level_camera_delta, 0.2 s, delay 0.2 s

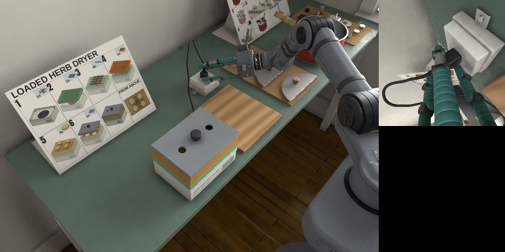R 56 806 1018, -95 30 12, 32 92 22, 50. Base. Camera 888, 0 74 67, 100 0 0

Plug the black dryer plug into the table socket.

R501504500500500499511 B500500500
